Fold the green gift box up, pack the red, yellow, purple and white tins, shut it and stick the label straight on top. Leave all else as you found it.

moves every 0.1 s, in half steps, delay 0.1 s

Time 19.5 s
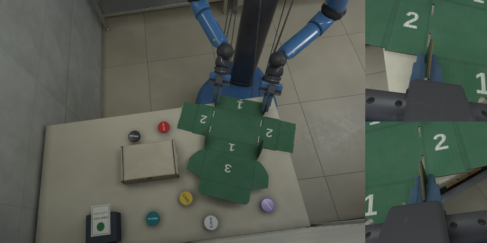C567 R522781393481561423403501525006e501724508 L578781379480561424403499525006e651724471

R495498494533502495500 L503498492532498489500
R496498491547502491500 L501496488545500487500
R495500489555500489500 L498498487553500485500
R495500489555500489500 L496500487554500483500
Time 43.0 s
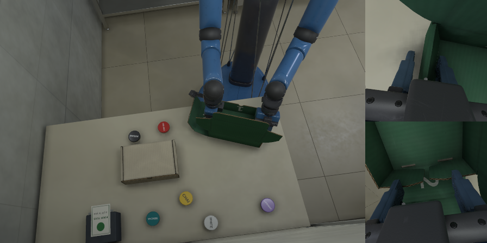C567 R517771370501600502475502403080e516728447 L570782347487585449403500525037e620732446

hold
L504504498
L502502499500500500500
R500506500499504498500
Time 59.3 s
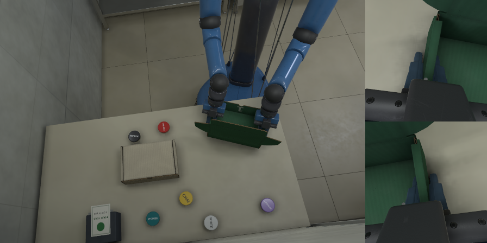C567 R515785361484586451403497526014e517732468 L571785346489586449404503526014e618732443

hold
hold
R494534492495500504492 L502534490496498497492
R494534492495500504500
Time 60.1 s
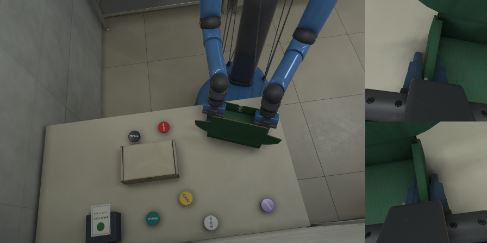C567 R515785361484586452403496525016e517732468 L571785346490586450404504526016e618732443

hold
R495532494495500503510 L500530491493500499510
R496520495 L501518493494500501500
R497504499494502501500 L501504497497498504500
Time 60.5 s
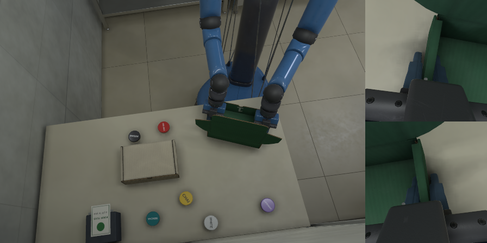C567 R515785361484586452403496525016e517732468 L571785346490586449404504526016e618732443

R500484500492502497500 L500484500496498506500
R502470499493500495500 L496468500495500509500
R501474502494500496500 L497474504
R502490504
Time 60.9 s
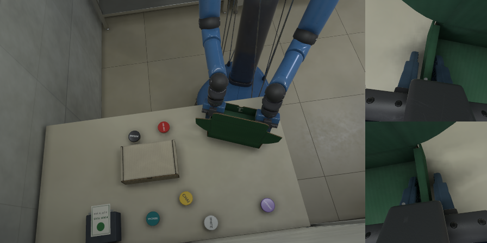C567 R515782361486586450403499526026e517733470 L570782346487585450403500526026e619733445

hold
hold
hold
hold
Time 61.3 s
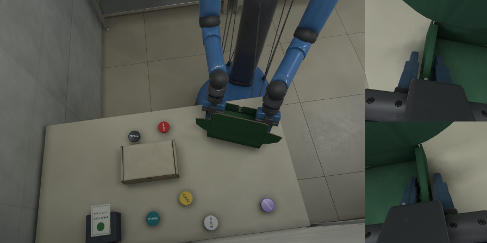C567 R515780362486585449403500526026e517732471 L570780347486585449403500526026e620732445

R500502500 L500502500
R500502500 L500502500
hold
hold
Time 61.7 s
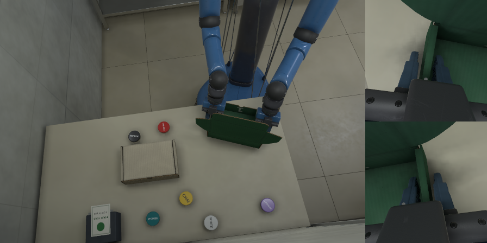C567 R515781361486585449403500526026e517732471 L570781347486585449403500526026e620732445

R500482500500500500504 L499482498500500500504
R500460500 L500460500
R500442500 L500442500
R496428502498500501540 L505430502500500500540
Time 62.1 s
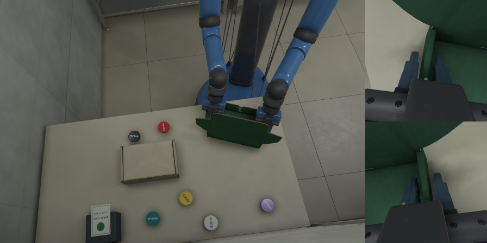C567 R515776361486585449403500526027e517732471 L570776346486585449403500526030e619732445

R474420510491502500540 L524424513496500502540
R449424523484506499536 L548428525496500502536
R424450540485512501500 L575456539502498499500
R405478551492518502500 L593484550507494496500
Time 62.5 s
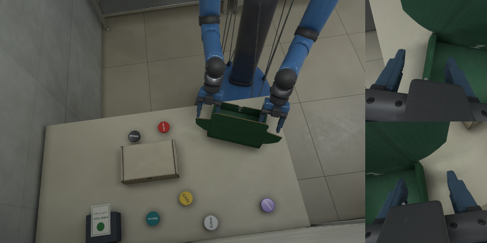C567 R509759364486581444404502528073e517732474 L576760349485584447403499526073e621732448

R396492555496520502500 L602498555512490497500
R393494554499522503500 L604502554513488496500
R393494554499524503500 L603502552513486496500
R395492554497526504500 L595502549514484497500
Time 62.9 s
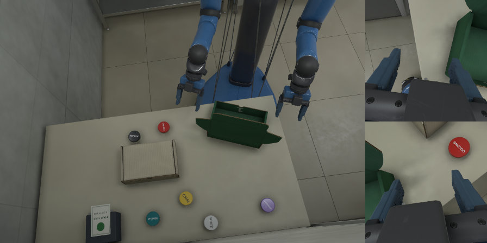C567 R487756376477579443409503541080e519732483 L597757361490588453402500520080e625731461

R394492556498526505500 L558502532
R394492556498526505500
R393494554497528504500
R391494555498526505500
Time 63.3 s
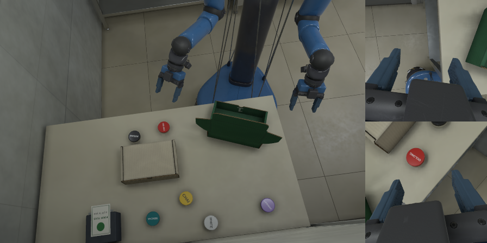C567 R464753388464577447418502558080e523731485 L610757368494591458401499514080e624730467

R391494555498526505500 L502502499
R401494553498524505500
R441496533500514504500
R479498512
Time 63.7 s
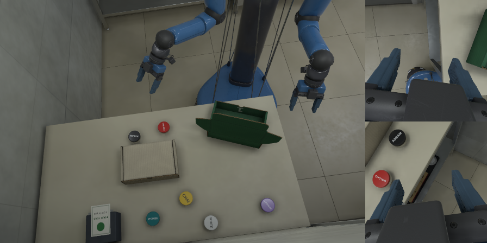C567 R441752400453575453430501572080e523732480 L611758367494591458401500513080e624730467

hold
hold
hold
hold
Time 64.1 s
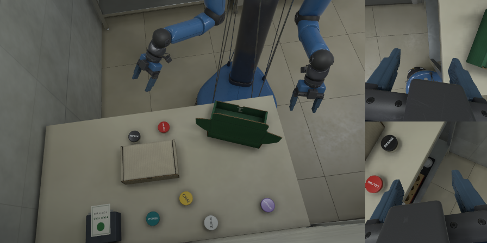C567 R438751401451574454432500573080e523732480 L611758368494591458401500513080e624730467

hold
L501498502
R500498500
L500498500
hold
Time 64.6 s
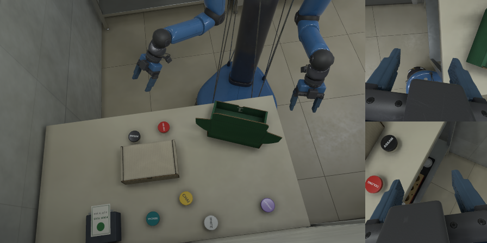C567 R438751401451574454432500573080e523732480 L611757368494591458401500513080e624730467

hold
B501497495
B505489481
B509480464
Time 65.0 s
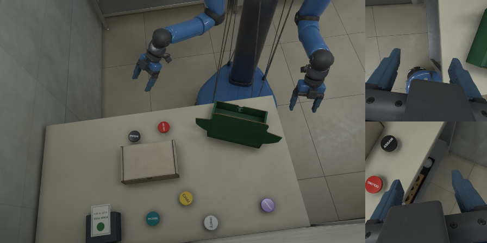C567 R437751402451574455432500574080e522732480 L610757367494591458401500514080e623730467

B511473453
B511473453
B509478462
B505489480
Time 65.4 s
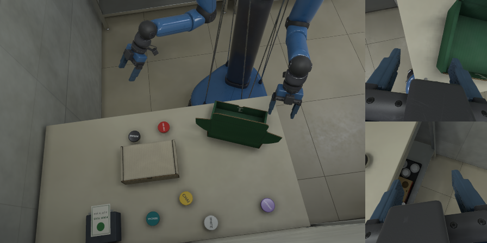C567 R417752418445574461442500582080e512732485 L583757362489591459404500526080e610730459

hold
hold
L511502499
hold
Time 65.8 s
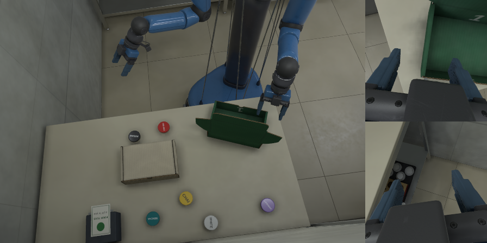C567 R412751424444574463445500584080e509732487 L576757362487591460405500530080e606730457

hold
hold
hold
hold
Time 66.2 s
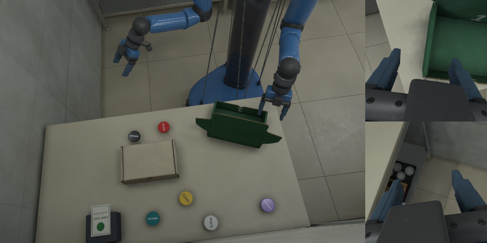C567 R412752424444574463445500584080e509732487 L576757361487591460405500530080e606730457

hold
hold
R498500501 L498498501
Re496512497 Le497514495
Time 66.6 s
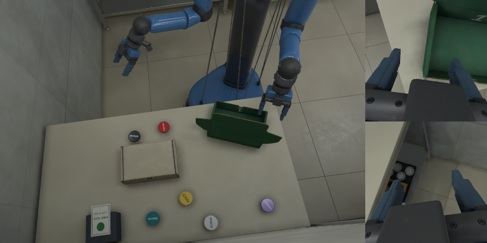C567 R412751424444574463445500584080e509732487 L577757361487591460405500530080e606730457

Re493524495 Le497526490
Re490532494 Le496534487
Re488532493 Le495534485
Re488528493 Le495530485
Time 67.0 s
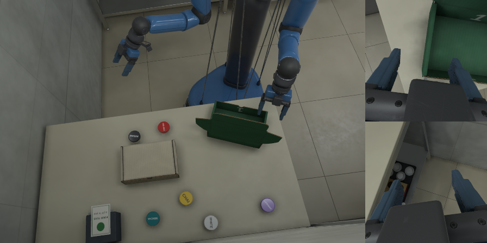C567 R412751424444574463445500584080e508736486 L576757362487591460405500530080e606735456

Re490522494 L499500498e497524488
Le498514492
hold
hold
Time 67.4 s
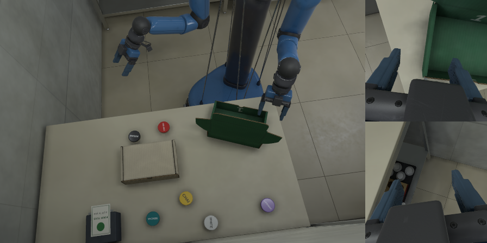C567 R412751424444574463445500584080e506742484 L576757361487591460405500530080e605740453

hold
hold
R532512460504486494500
R565524419508472489500
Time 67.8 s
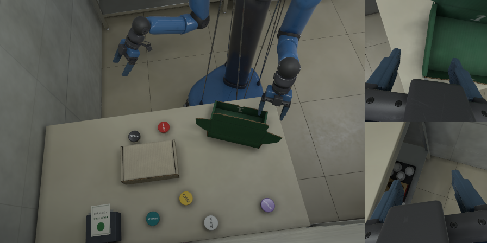C567 R412751424444574463445500584080e506741484 L577757361487591460405500530080e605740453

R575526408512468488500
R575524408512468488500
R577524407512468488500
R576524409514470487500
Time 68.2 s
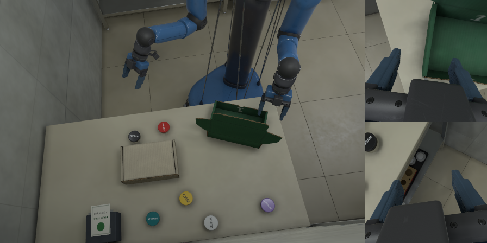C567 R427757405459582459428499569080e502742482 L576757361487591460405500530080e605740453

R575524412515470486500
R575524412516470488500
R577524411519472489500
R575524412521474488500
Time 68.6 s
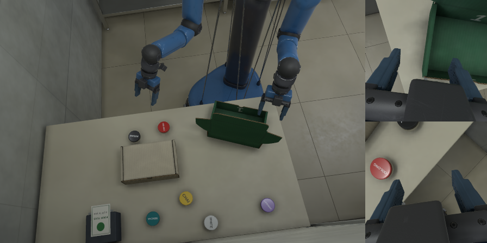C567 R444762385477589462414500551080e495741471 L576757362487591460405500530080e605740453

R574524415523474489500
R569522422523476489500
R542512453514486493500
R514502487
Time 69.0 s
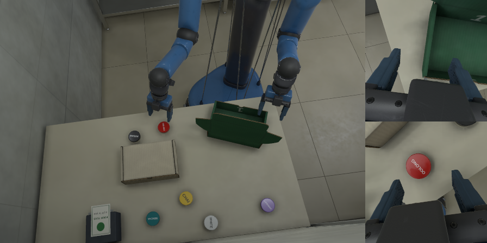C567 R460768366491596475406500534080e491736453 L576757361487591460405500530080e605740453

R501498502
hold
hold
hold
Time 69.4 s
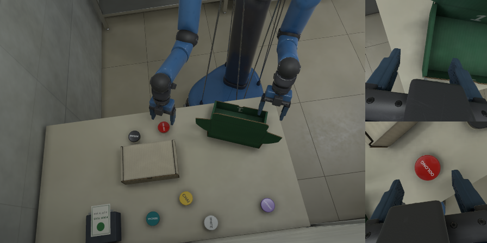C567 R462768365492597477405500532080e491735450 L576757362487591460405500530080e605740453

R499500498
hold
hold
hold
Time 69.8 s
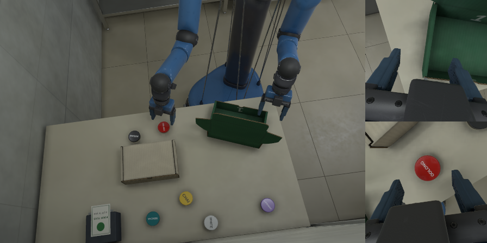C567 R462768364492597477405500532080e491735450 L577757361487591460405500530080e605740453

R494552492 L549504476496490502500
R492600484 L594510452494480501500
R494588487 L610514442492478502500
R496554491500500500460 L604514436489482501500
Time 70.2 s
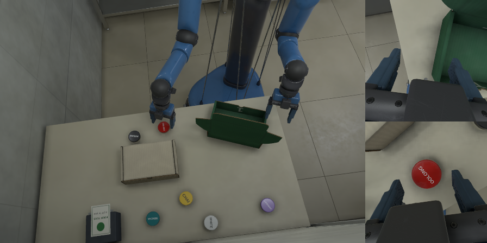C567 R461779363492597477405500532080e491735451 L587758356490590457403500523080e603740453

R498526496500500500460 L579510419488492499500
R500506500500500500460 L547504399488504497500
L515500386488514497500
L490500380488522497500
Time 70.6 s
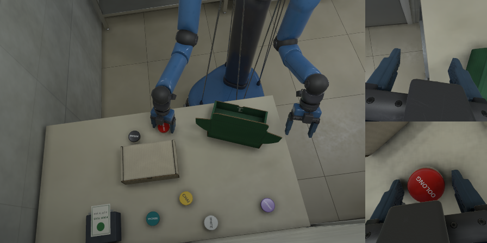C567 R461786362492597477405500532080e491735450 L604761338492586449401501517080e600742441

R500500500500500500460 L473502380488526499500
R500500500500500500460 L461504383491528500500
R500500500500500500490 L448508389493530499500
R500500500500500500490 L435514398496530500500
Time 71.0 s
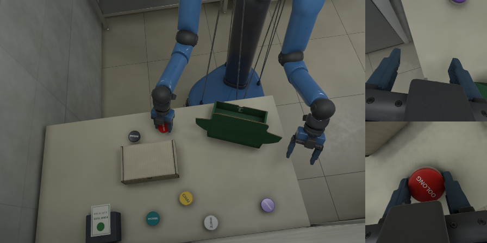C567 R461786362492597477405500532054e491735451 L599762312482582445406503535080e602740420

R500500500500500500490 L426518403500530500500
L421520407503530501500
L421522412505528502500
L427520420508526503500
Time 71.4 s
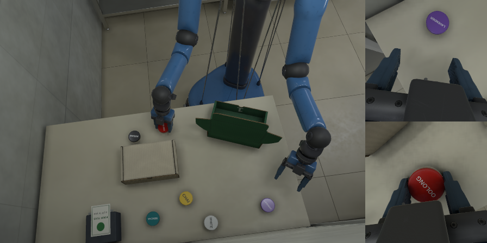C567 R461786362492597477405500532054e491735450 L584766290470582450417503555080e601732398

L451510450505516502500
L481502485
hold
hold
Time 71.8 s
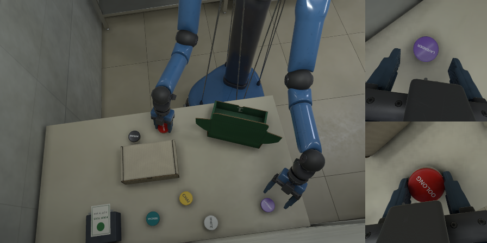C567 R461786361492597477405500532054e491735450 L574769279464583458424500565080e598723384

hold
hold
L496500497
hold
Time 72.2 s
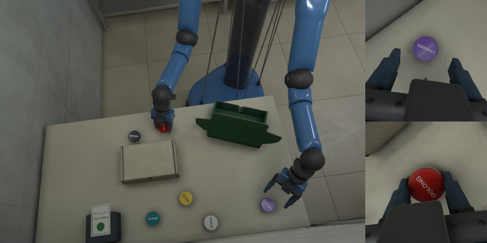C567 R461786362492597477405500532054e491735450 L574769279464583457424500565080e598723384

hold
L500500500
hold
hold
R500470500
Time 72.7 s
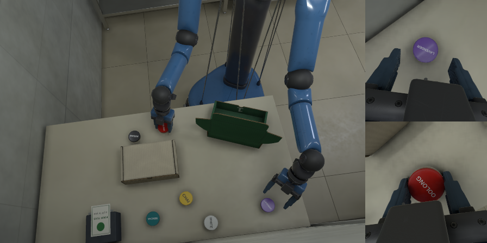C567 R461786362492597477405500532054e491735450 L574769278464583457424500565080e598723383

R499438498498502501500
R500406496485508505500
R507388496472514507500
R543404501476510505500
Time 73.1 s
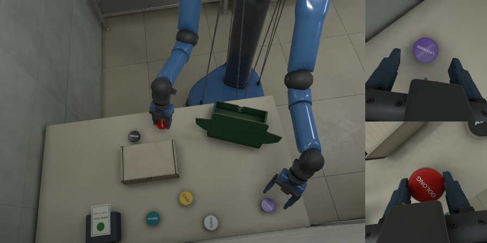C567 R461771361489595470407500536054e491736451 L573769278464583457424500565080e598723383

R585436505483502502500
R611468508492496497500
R622490512500492496500 L500500500
R627498514502492495500
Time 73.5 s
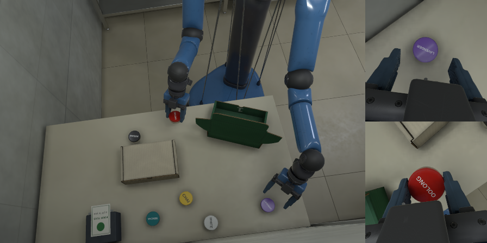C567 R480758362488591460407504537054e497738457 L574769279464583457424500565080e598723383

R627500514502490495500
R628500516505488496500
R628498516506488495500
R627498514506490495500
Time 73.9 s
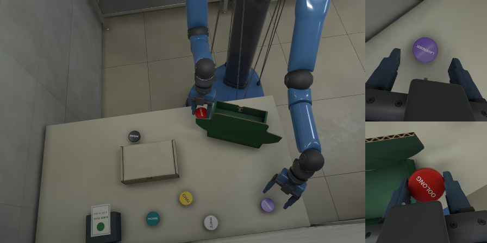C567 R508758366494592462405506530054e503739460 L573769279464583457424500565080e598723383

R622506514507492496500
R604536516519496502500
R579568515527500505500
R542596508518500505500
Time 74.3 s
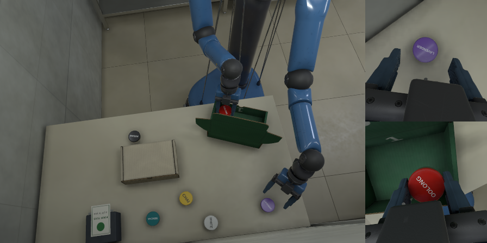C567 R533763369495596472404503526054e510738457 L573769279464583457424500565080e598723383

R512610503
R499590503
R497556504499500498500
R499524503
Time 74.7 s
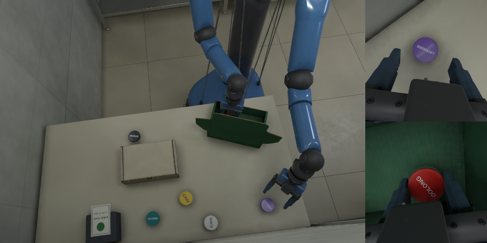C567 R536784370493597477404500526054e511738457 L573769278464583457424500565080e598723383

R498506501
hold
R500500500
hold
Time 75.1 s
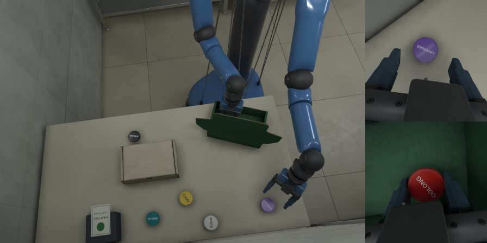C567 R536786370494597477404500526054e511738458 L574769278464583457424500565080e598723383

hold
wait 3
R501500502500500500512 L487544486
L475588472
L477580476
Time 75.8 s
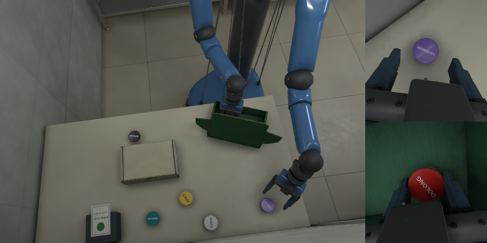C567 R536786370494597477404500526054e511738458 L572773277464583457424500565080e598721382

R499494498 L485550483500500500460
R500464500 L492524493500500500460
R500426500497500499500 L497506499500500500460
R499400498484496494500
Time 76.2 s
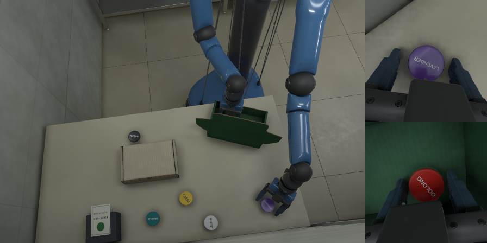C567 R536782370494597477404500526066e511738457 L569786273463583458424500565080e596715375

R493390499468492489514 L501498502500500500460
R458414514466496490500 L501498502500500500490
R419448531473502495500 L501498502500500500490
R398474541482508500500 L498498501500500500490
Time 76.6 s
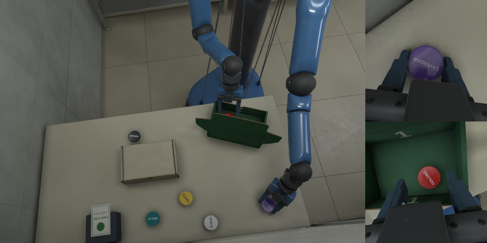C567 R532761371501591459403511522066e508740464 L569786273463583458424500565054e596715375

R391488546490512503500
R390494547493514504500
R390494547493518504500
R388494548494520505500
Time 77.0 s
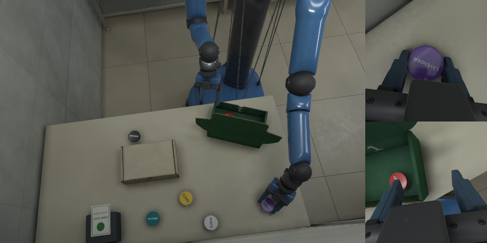C567 R509757381497586450405513528080e502742481 L568785273463583458424500565054e596715375

R386494549495522507500
R386496549496524506500
R387496551496526506500
R385494552497528508500
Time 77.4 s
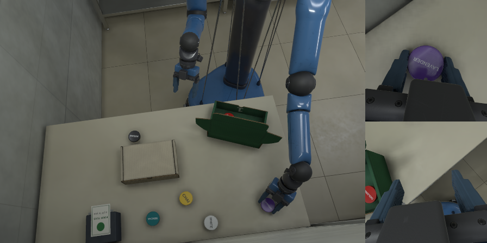C567 R484755391486584448410511543080e503741493 L569785273463583458424500565054e596715375

R385494552497528508500
R386494549496528511500
R385496552498530510500
R385496552498530510500 L500500500
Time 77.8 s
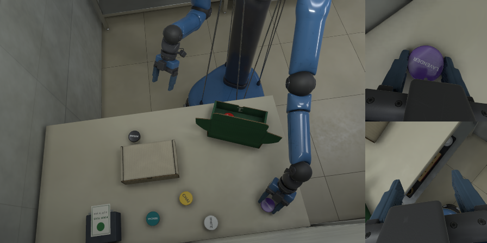C567 R459754402470581450420508560080e509740496 L569785273463583458424500565054e596715375

R385494552498528510500
R385494552498526510500
R384494554499526512500
R386494553501524511500
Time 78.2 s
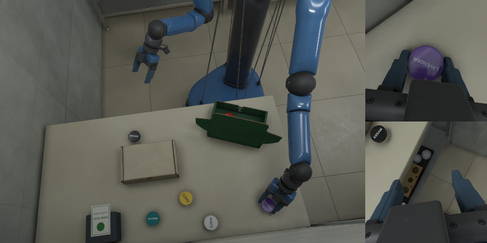C567 R434752413456578456434505575080e511741491 L569786273463583458424500565054e596715374

R391494551501520511500
R429496532502512508500
R473500513502506504500
hold
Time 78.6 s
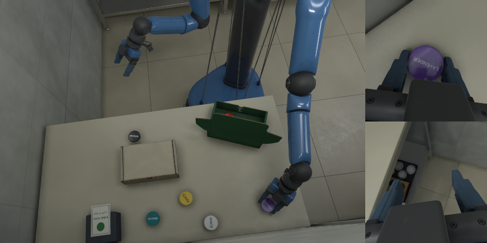C567 R413751423445575463444500583080e506741485 L569786273463583458424500565054e596715374

hold
hold
hold
L501498502
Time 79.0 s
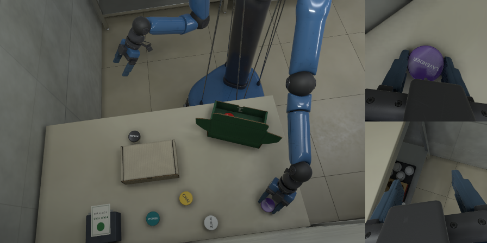C567 R412751424444574464445500584080e506741484 L569786273463583458424500565054e596715375

hold
L501498502
hold
hold
